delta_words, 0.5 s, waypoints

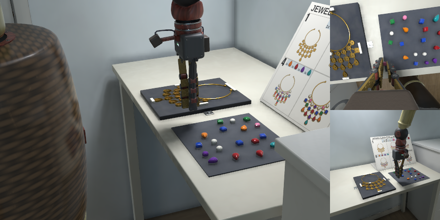R 43 400 980, 1 100 0, 22 0 -98, 11. Camera 1246, -2 39 92, 100 6 0

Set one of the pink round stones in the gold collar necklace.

R right 19 up 3 away 111 ccw 3 close 11
